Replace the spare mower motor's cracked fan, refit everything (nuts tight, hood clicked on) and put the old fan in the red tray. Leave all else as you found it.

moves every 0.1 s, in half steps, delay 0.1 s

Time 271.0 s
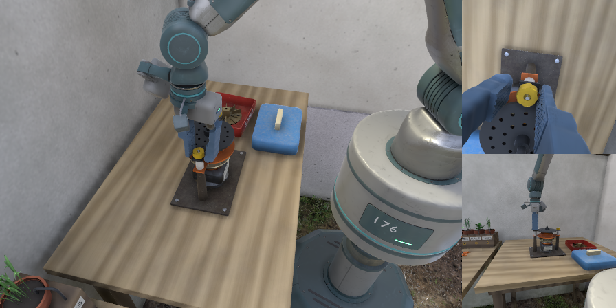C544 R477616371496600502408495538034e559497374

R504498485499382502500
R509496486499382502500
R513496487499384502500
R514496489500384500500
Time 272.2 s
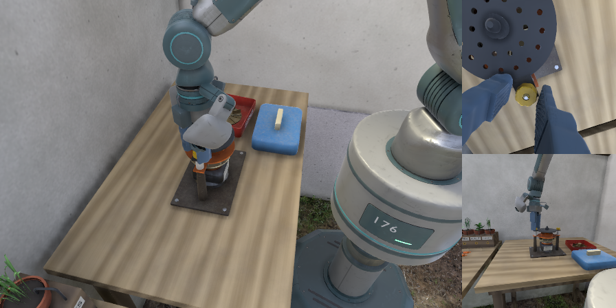C544 R483616367503600497572496431034e560497374

R507496516500384500500
R505496517500384500500
R502496517500382500500
R497498516500382500500
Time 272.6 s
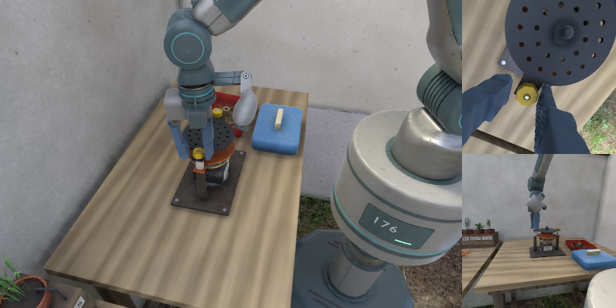C544 R484616370504600500599496512034e560497374

R494498513500384500500
R491498511500384500500
R491496505499398502500
R492496501499424502500
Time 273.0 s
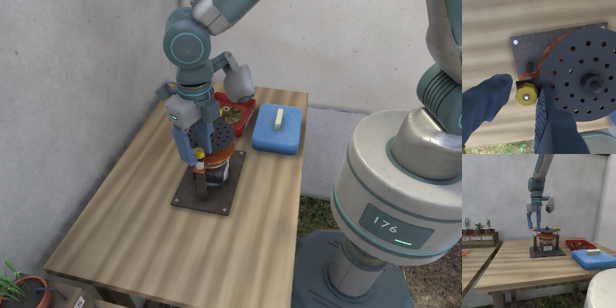C544 R483616373503600504553496585034e559497375

R496496499502454501500
R500498500502480501500
hold
hold
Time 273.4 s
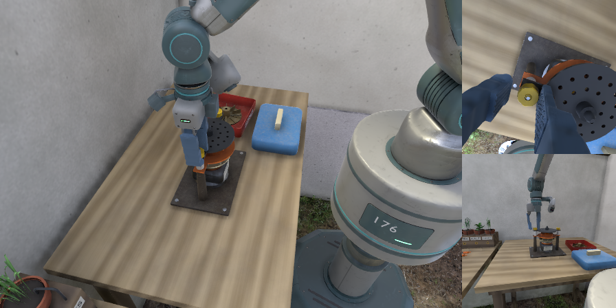C544 R481616373501600505517495598034e559497374

R503498500500500500466
hold
hold
hold
hold
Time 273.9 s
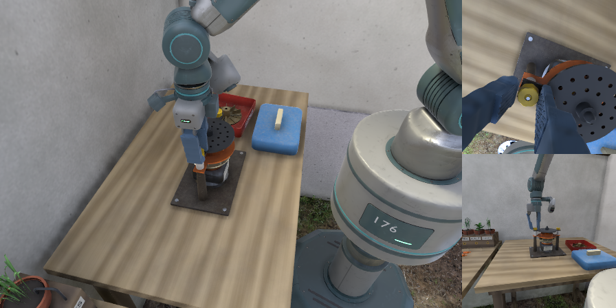C544 R481616373501600504516495599025e559497374

hold
R504498501497506500500
R507498501499530502500
R510498498499558502500
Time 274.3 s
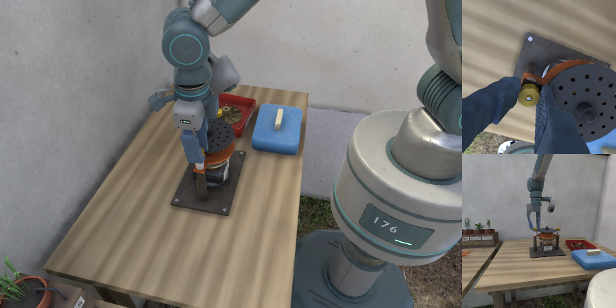C544 R481616373501600505518495598024e559497374

R511498496500586500500
R513498493498604499500
R512498492500612500500
R510498490500614500500
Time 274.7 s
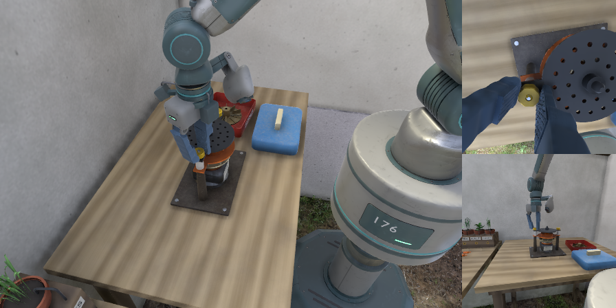C544 R483616372503600503570496571024e559497374

R507498488500614500500
R504498488500614500500
R503498487500614500500
R500498487499614502500
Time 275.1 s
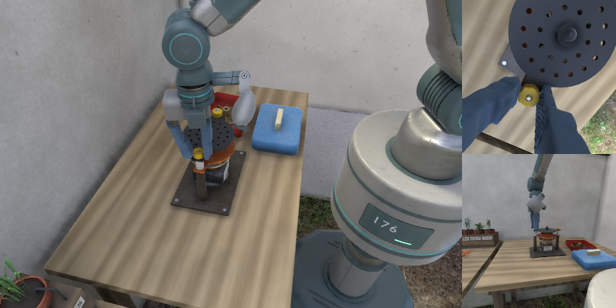C544 R484616370504600501600496503024e559497374

R496498489500614500500
R495498491500614500500
R492498494500614500500
R491498495500616500500
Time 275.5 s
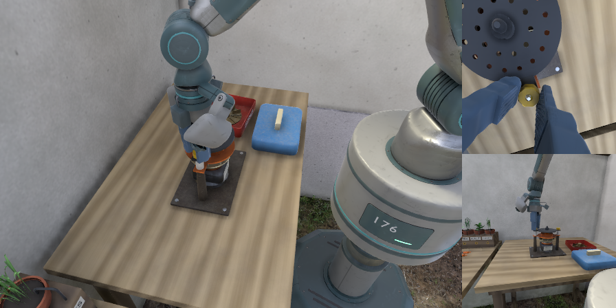C544 R482616367503600497559496419024e559497374

R491498498502616501500
R490498500502614501500
R490498502502614501500
R492498507502614501500
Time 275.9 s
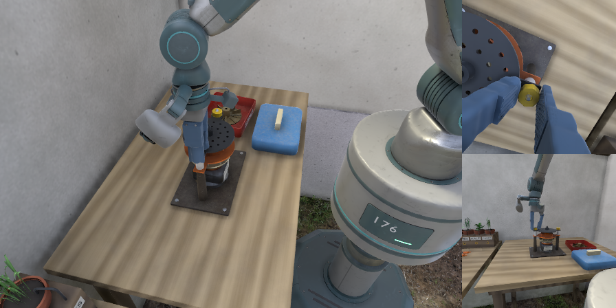C544 R480617366499600495476495403024e559497374

R494498508503614500500
R494498511501614498500
R498498512501614498500
R500498513501616498500
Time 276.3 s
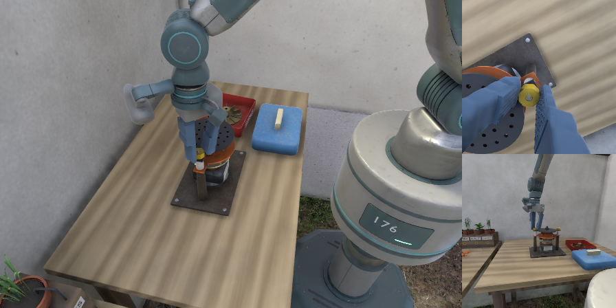C544 R478617368496600497416495446024e559497374

R503498513501616498500
R506498512503614497500
R508498512503614497500
R510498510501612498500
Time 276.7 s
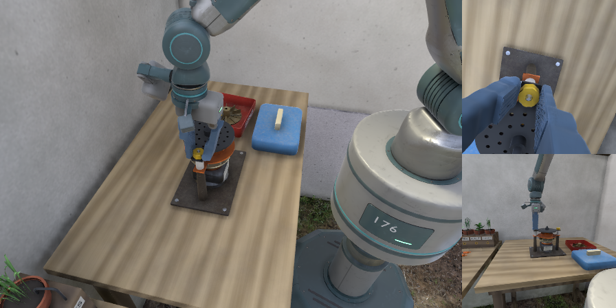C544 R478617371495600501408495539024e559497374

R511498509500596500500
R511498506500574500500
R507498503498542499500
hold
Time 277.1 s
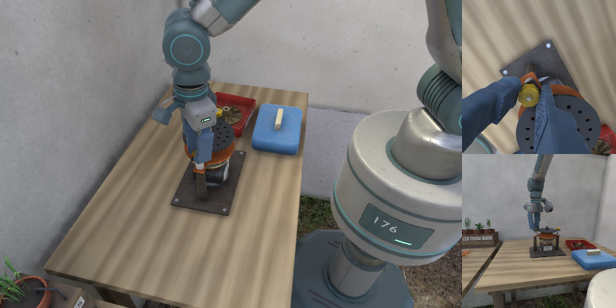C544 R479617372497600504452495587024e559497374

hold
R503498500500500500510
hold
hold
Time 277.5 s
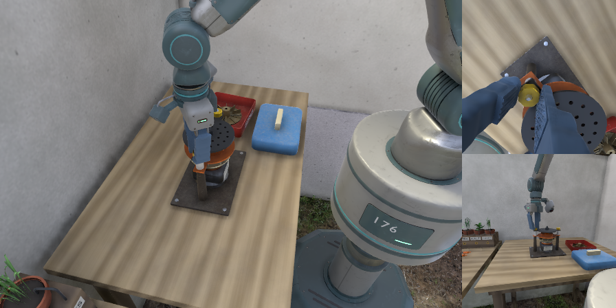C544 R479617372498600504462495593024e559497374

hold
R503496500500496500500
R500496500500476500500
R496496502500452500500
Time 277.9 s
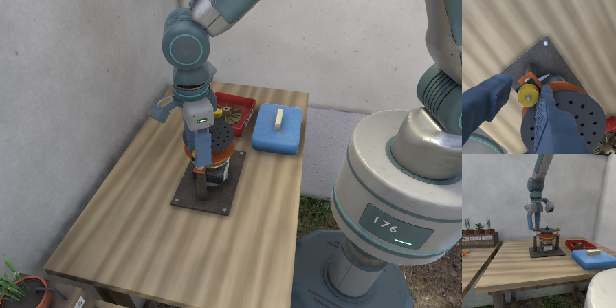C544 R479617373498600504462495592034e559497374

R493498497500422500500
R493498492499396502500
R494496488499384502500
R497496487499382502500
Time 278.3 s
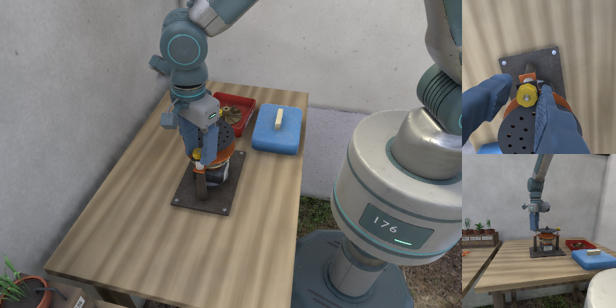C544 R477617371496600503418496558034e559498374

R500498484499382502500
R504498485499382502500
R509496486499382502500
R510496488499382502500
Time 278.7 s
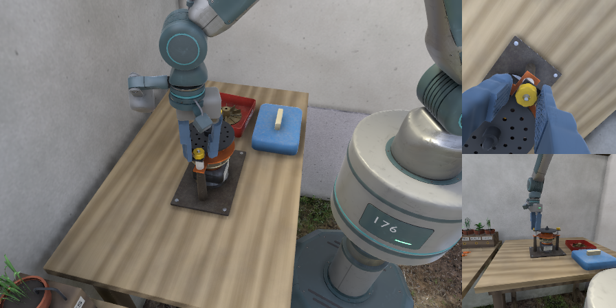C544 R477617368495600499404495473034e559498374

R513496490497382500500
R515498491497382500500
R517498495497382500500
R520496498497382500500
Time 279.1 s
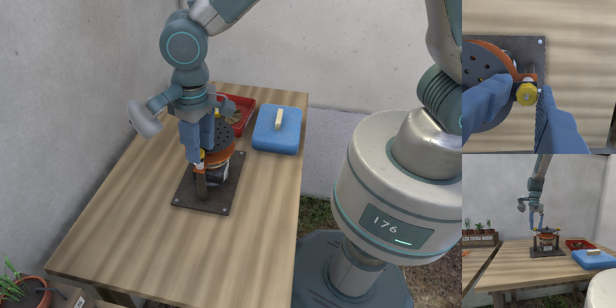C544 R479617366498600495461495408034e559497374

R519496502497382500500
R518496507499382502500
R515498510499382502500
R514496511498382499500
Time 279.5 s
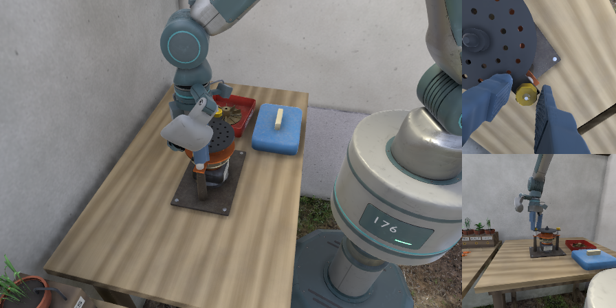C544 R482616366503600495547494412034e559497374

R511496512498382499500
R509498515500382500500
R505498517500382500500
R502496517500384500500
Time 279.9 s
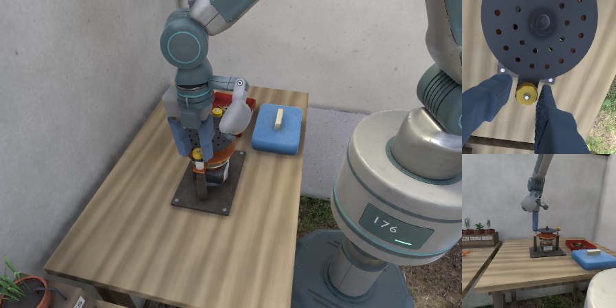C544 R484616369506600499598494482034e559497374

R497498516501384498500
R496498515501382498500
R493498512500382500500
R491496508500386500500
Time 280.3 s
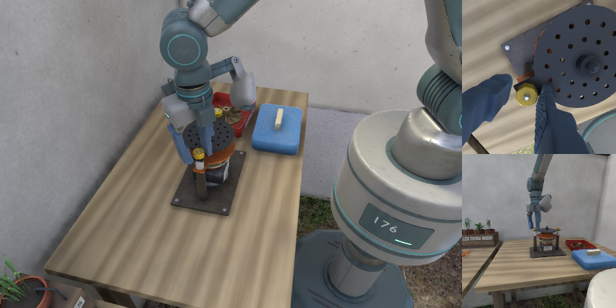C544 R484616372506600504583493556034e558498374

R492496504502410501500
R494498498502438501500
R498498499500468500500
hold
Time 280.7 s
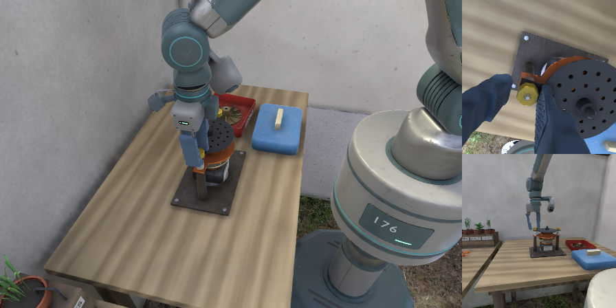C544 R481616373502600508522492597034e559497373

R500498500499500502500
hold
hold
R503496500500500500466
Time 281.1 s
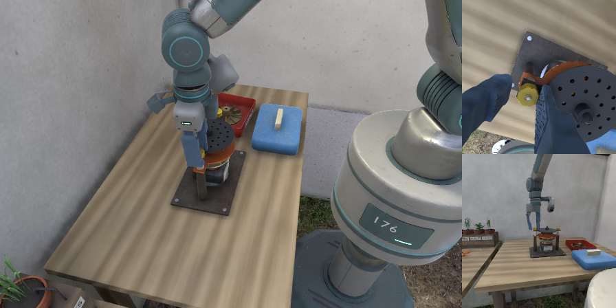C544 R481616373501600507513493599034e559497374

hold
hold
hold
R504498501500506500500
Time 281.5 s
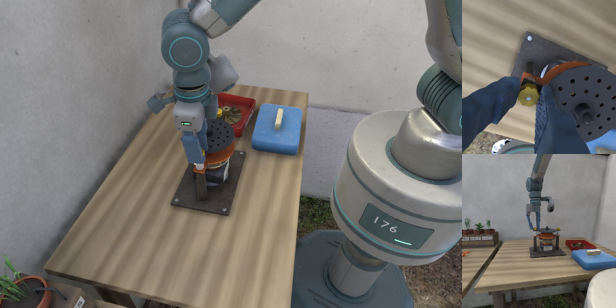C544 R481616373501600507513493599024e559497374

R507498501500530500500
R510498498500558500500
R513498497500586500500
R513498493500604500500
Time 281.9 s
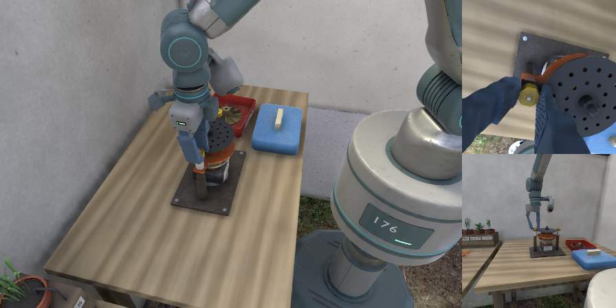C544 R482616372503600507535492593024e558498373

R512496492500612500500
R510496490500614500500
R507496488500614500500
R506496487500614500500
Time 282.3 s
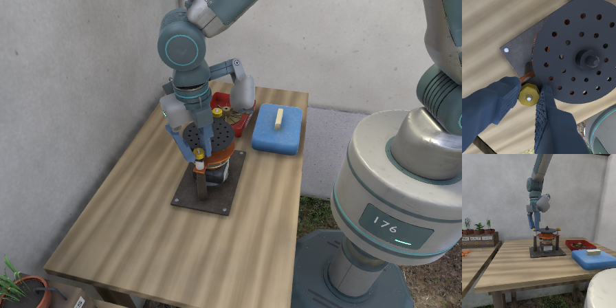C544 R483616371507600503592493538024e558498374

R503496487500614500500
R500496487500614500500
R497496487500614500500
R495498491500614500500
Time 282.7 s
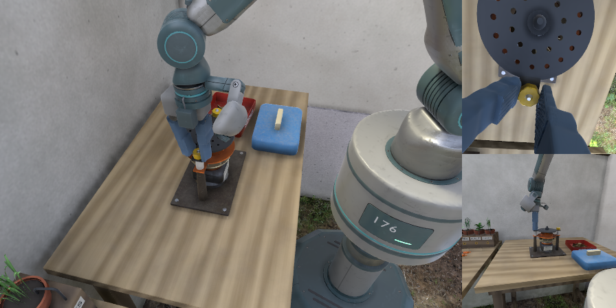C544 R484617368507600497593493464024e558498374

R493498492500614500500
R491498495500614500500
R490498497500616500500
R490498500500616500500
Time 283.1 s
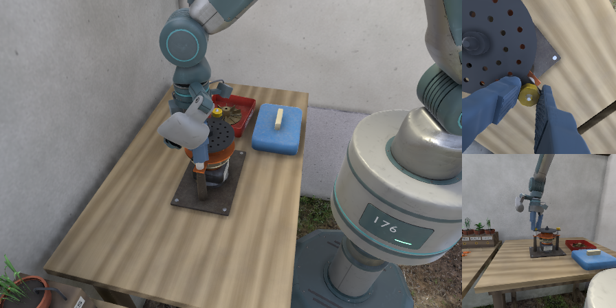C544 R481617366502600493523492403024e559497375

R490498502500614500500
R491498505500614500500
R494498508501614498500
R494498511501614498500
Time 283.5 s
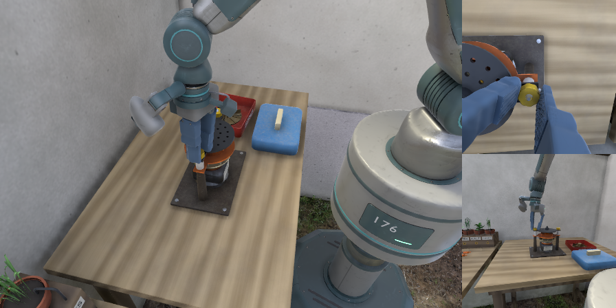C544 R479617367496600493449492414024e560497375

R497498513501614498500
R500498513501614498500
R503498513501614498500
R504498514501616498500
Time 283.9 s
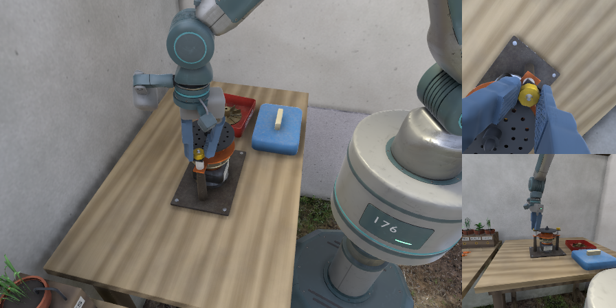C544 R477617369492600499401492494024e560496374

R508498512501616498500
R511498512501612498500
R511498509500596497500
R511498506500574497500
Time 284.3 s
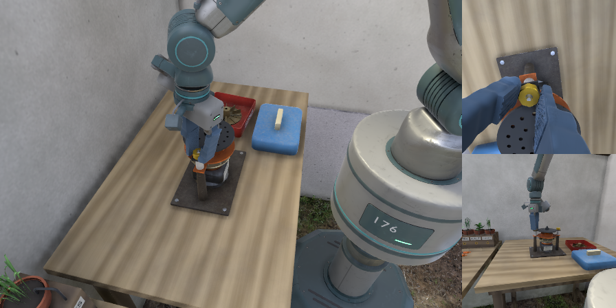C544 R478617372494600505430492571024e560497374

R507498503501540498500
R504498501500514500500
hold
hold
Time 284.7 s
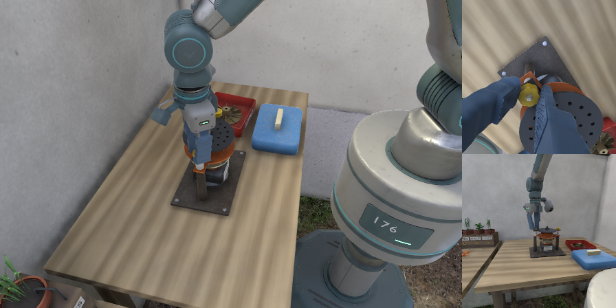C544 R479617372497600507459492591024e559497373

R503498500500498500510
hold
hold
hold
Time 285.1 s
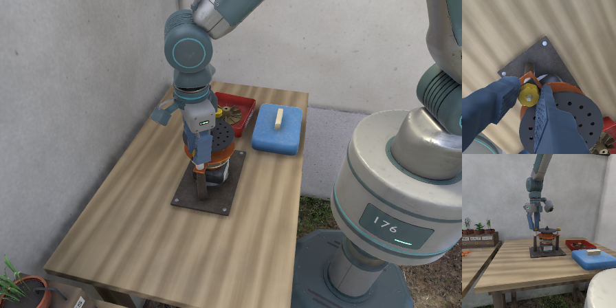C544 R479617372497600507459492591025e559497373

R503498500500498500500
R500496500500478500500
R497496500500454500500
R493496497499424502500
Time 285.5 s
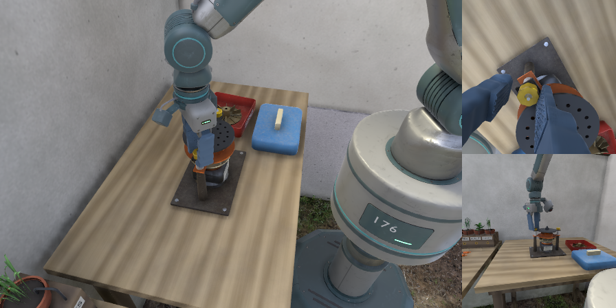C544 R479617372496600507448492585034e559497373

R491498492499398502500
R494496488499386502500
R499496486500384503500
R501496486500384503500
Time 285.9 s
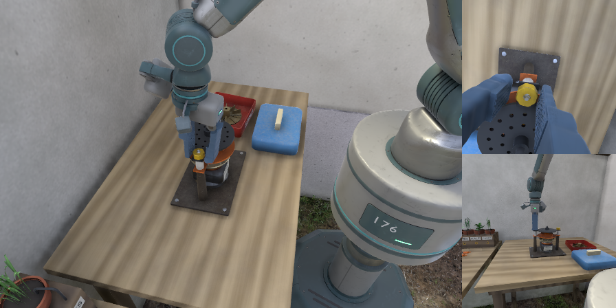C544 R477616370492600502404492526034e560497374

R504498485499384502500
R506498487497384503500
R510496488497384503500
R514496489497384500500
